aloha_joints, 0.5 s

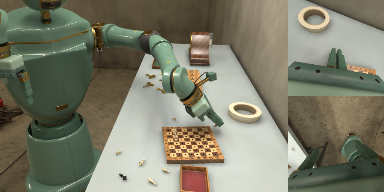R joints 139 51 -93 113 -110 125 -111, 485 -227 967, 0 0 -100, -77 -64 0, 110. L joints 116 16 -110 47 89 -94 120, 799 304 843, 41 58 -71, 81 -59 0, 5. Torso joints 132. Camera 1190 -290 1283, -71 53 -46, 60 80 -1
[2.024, 0.274, -1.919, 0.828, 1.558, -1.647, 2.101, 0.05, 2.426, 0.888, -1.631, 1.964, -1.917, 2.189, -1.933, 1.00, 0.132]

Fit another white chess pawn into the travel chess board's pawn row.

[2.009, 0.278, -1.925, 0.870, 1.549, -1.658, 2.152, 0.06, 2.426, 0.887, -1.631, 1.964, -1.917, 2.189, -1.933, 1.00, 0.132]
